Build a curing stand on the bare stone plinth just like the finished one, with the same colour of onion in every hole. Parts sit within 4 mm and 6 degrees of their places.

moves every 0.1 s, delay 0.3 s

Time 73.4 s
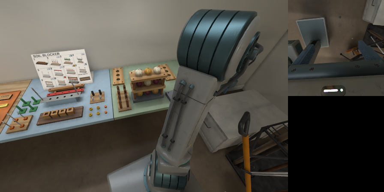C547 R594611358500600500591499541110e533521302

hold
B503500495
B510500482
B520499464
R500500501 B529499446
B536498434
R501500500 B539497429
B540497427
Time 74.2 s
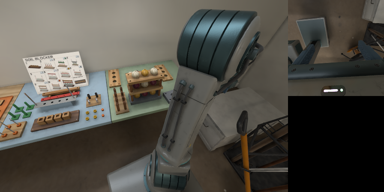C547 R594611358501600500591499541110e533521301

B537498434
B532498445
B524499458
B514499476
B508500492
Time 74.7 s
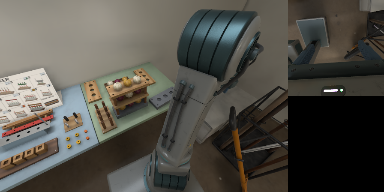C547 R595611358500600500591500541110e533521301

R499500499 B515500498
B530500495
B546499491
B556499489
B560499489
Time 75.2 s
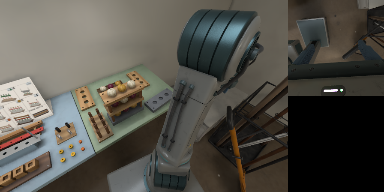C547 R594611359500600501591499541110e533521302

B556499490
B546499491
B531500494
R501499498 B514500499
hold
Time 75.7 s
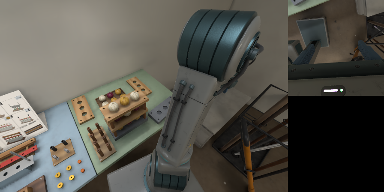C547 R594611358501600500591499541110e534521299

hold
hold
hold
hold
hold
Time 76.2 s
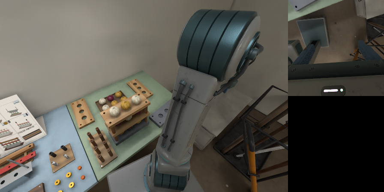C547 R594611358500600500591499541110e533521303

R494493503500501500500 B500500500
R486488507500502500460
R471486514500504500460
R458490520500506500461
R448495526500507500500
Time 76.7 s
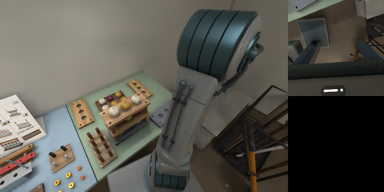C547 R593610359500600500592499540110e533521302

R446499527500507500500
R446502527500507500500
R446504527500506500500
R446507527500506501500
R446508527500506501500
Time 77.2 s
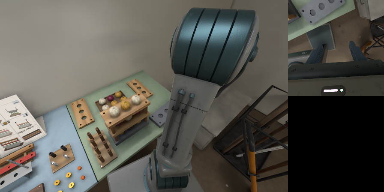C547 R571606370501600500595499530066e529520297

R446510527500505501500
R446511526500505500500
R447512526500505500500
R448513526500505500500
R448516526500505500500
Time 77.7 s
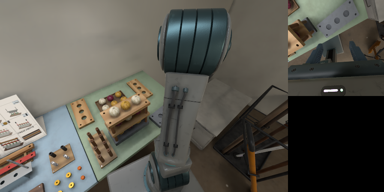C547 R543610384500600500598500521066e523521303

R447517526500505500500
R448519526501505500500
R449520525501504501500
R450522525500504501500
R450523525500505500500
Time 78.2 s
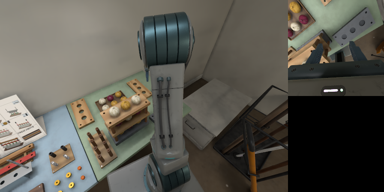C547 R517618397501600499599499512066e515525314

R450526525500505500500
R451527524501505500500
R453529524501505501500
R453530523501505501500e470530525
R454533523500505500500
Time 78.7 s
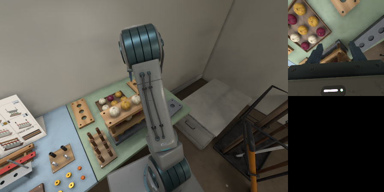C547 R492630410501600499600499503066e503534328

R455535522500505500500
R458537522501506500500
R460538521501506501500
R462541519501505500500
R466543517501504500500
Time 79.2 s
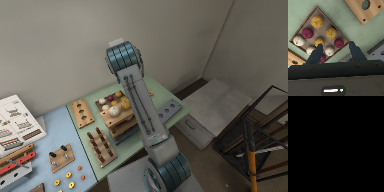C547 R469646421500600499600500494066e488551341

R475538513501503500500
R485529508500502501500
R494516504
hold
R500500500
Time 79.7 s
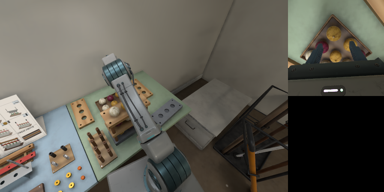C547 R453666429501600500599499486066e478572351

hold
hold
R500507501500501500500
R500516502
R501525502
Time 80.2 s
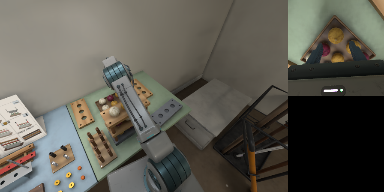C547 R452669430500600500599500486066e477576353

R500528501
R500527500
R500525500
R501519501
R501513500
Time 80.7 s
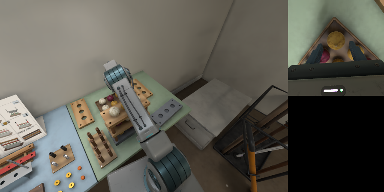C547 R451678430500600499599500485066e477580355

R500506500501500500500
hold
hold
R501499500500500500476
hold
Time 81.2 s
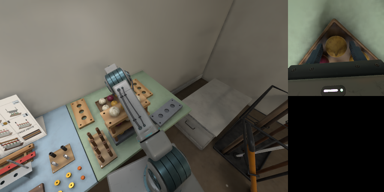C547 R452686431500600500599500485066e476585356

hold
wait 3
R500490500
R501480500
R508474502
R518474502
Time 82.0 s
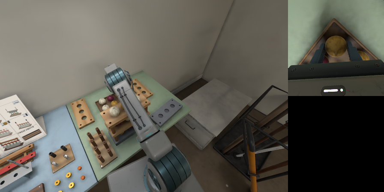C547 R452685430500600500599500485053e476585356

R533474502
R545474498
R553477493
R555482487
R555486483
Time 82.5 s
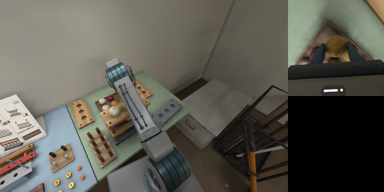C547 R458674431500600500599500485053e480576355

R555489481
R556493479
R556496478
R555498478
R555499479e523484493
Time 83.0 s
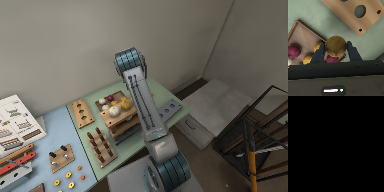C547 R485666425500600501599500485053e493559351

R555502479
R556503479
R556505480
R557506481
R556508482
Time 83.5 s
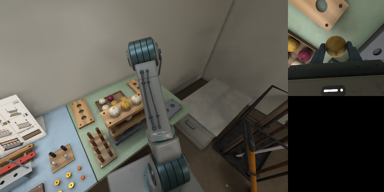C547 R513665414500600500599500485053e505549347

R556508484
R555509485
R552510486
R542510490
R529509494
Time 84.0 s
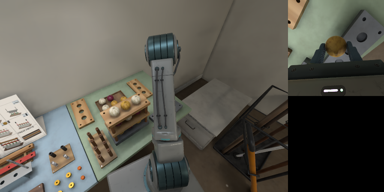C547 R541668404500600500599500485053e520546346

R515506497500500500500
hold
hold
hold
hold
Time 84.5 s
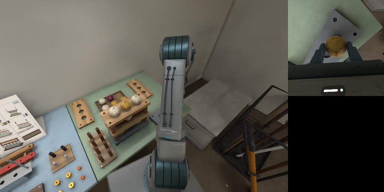C547 R559673399500600500599500485053e531548348

R500505500
R499510499
R499515499
R500515500
R500513500
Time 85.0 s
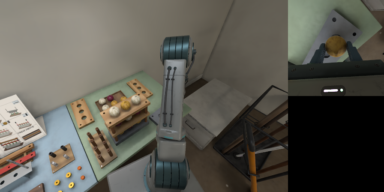C547 R560673400500600500599500485053e532548348

R500509500
R500505500
R500503500500500500514
hold
hold
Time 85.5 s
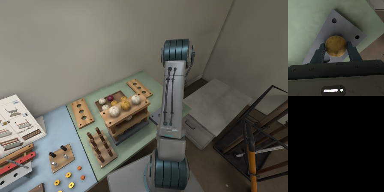C547 R559680399500600500599500485053e533552351

hold
hold
hold
R500486500
R499472500
R495464501
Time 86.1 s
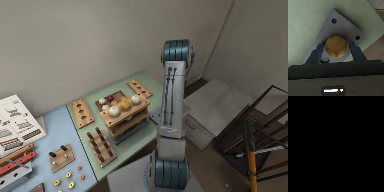C547 R559681399500600500599500485067e533552352

R489467501
R475471504
R460476506
R448483509
R443489510
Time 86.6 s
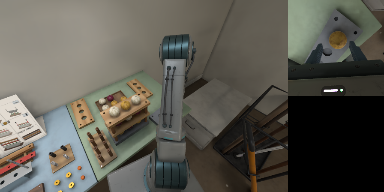C547 R557669400500600500599500485067e530545346

R441493510
R440495509
R440497509
R441499510
R441501510
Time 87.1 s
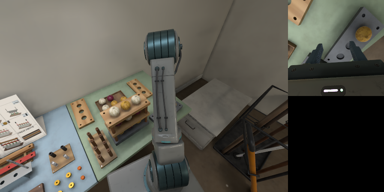C547 R533660404500600500599500485067e516541341

R440502510e467510501
R440503510
R440503510
R441504509
R441505509
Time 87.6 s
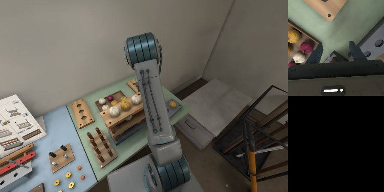C547 R503660409500600500599500485067e502545341

R441507510
R441508510
R441509510
R441510509
R443513509
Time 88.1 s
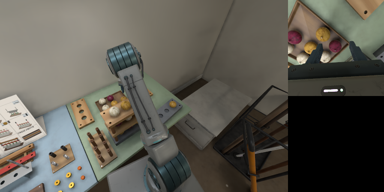C547 R473663414500600500599500485067e487553343

R446516508
R458518507
R471517504501500500500
R487511503
hold
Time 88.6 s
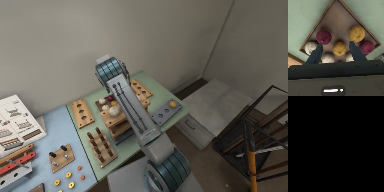C547 R445668419500600500599500485067e473569346

hold
hold
hold
R500508500
R500517501
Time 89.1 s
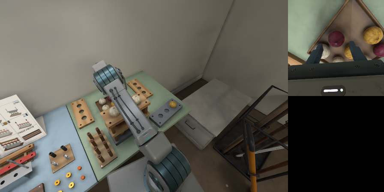C547 R437673420500600500599500485067e470576347

R500525501
R500526501
R501521500
R501515500
R500507499
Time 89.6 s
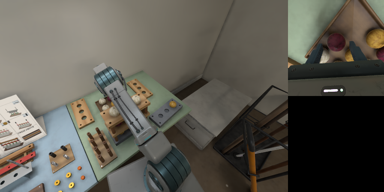C547 R437680420500600500599500485067e469579349

R500503499
hold
R500500500500500500476
hold
hold
